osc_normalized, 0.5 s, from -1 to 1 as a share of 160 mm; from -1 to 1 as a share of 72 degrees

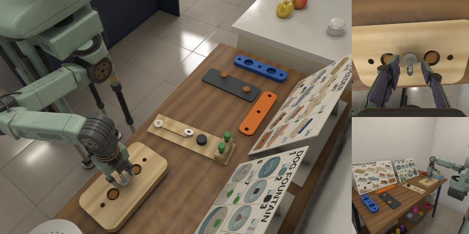R 597 -256 930, 0 0 -100, -9 -100 0, 44. Base. Camera 993 -407 1689, -41 45 -80, 80 59 -8

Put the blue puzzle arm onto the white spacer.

[0.074, 0.464, 0.345, 0.000, -0.001, 0.006, -0.17, 0.000, 0.000, 0.000]
